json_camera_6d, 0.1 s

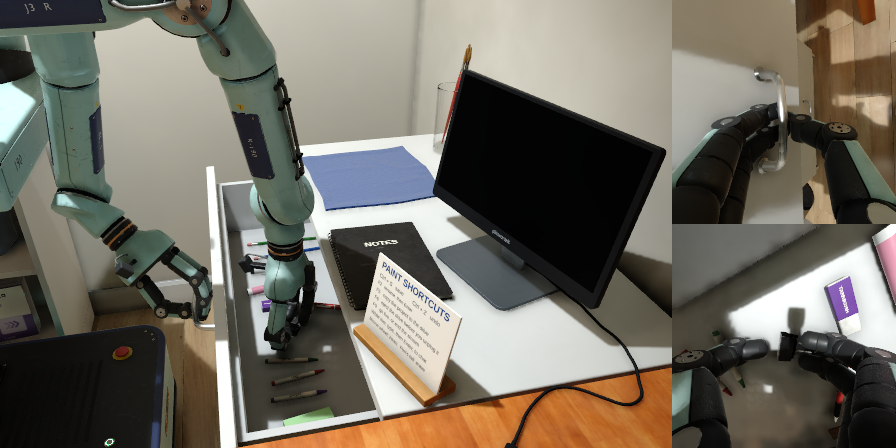R -84 198 1041, 0 85 52, 28 -50 82, 37, tips 0 -30 159, 15 29 160, -15 29 160. L -247 155 1019, 68 71 17, -73 66 19, 0, tips 0 5 174, 15 -5 176, -15 -2 175. Camera 714, 0 -85 -52
{"right": {"position": [-0.084, 0.198, 1.041], "rotation": [-0.959, -0.144, 0.244, 0.283, -0.502, 0.818], "gripper": 0.037, "thumb": [0.000, -0.030, 0.159], "index": [0.015, 0.029, 0.160], "middle": [-0.015, 0.029, 0.160]}, "left": {"position": [-0.247, 0.155, 1.019], "rotation": [-0.021, 0.253, -0.967, -0.732, 0.655, 0.187], "gripper": 0.000, "thumb": [0.000, 0.005, 0.174], "index": [0.015, -0.005, 0.176], "middle": [-0.015, -0.002, 0.175]}}

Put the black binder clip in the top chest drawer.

{"right": {"position": [-0.084, 0.198, 1.041], "rotation": [-0.959, -0.143, 0.244, 0.283, -0.500, 0.818], "gripper": 0.025, "thumb": [0.000, -0.022, 0.159], "index": [0.015, 0.025, 0.160], "middle": [-0.015, 0.024, 0.160]}, "left": {"position": [-0.249, 0.153, 1.018], "rotation": [-0.027, 0.254, -0.967, -0.734, 0.652, 0.191], "gripper": 0.000, "thumb": [0.000, -0.019, 0.159], "index": [0.015, 0.017, 0.163], "middle": [-0.015, 0.013, 0.167]}}
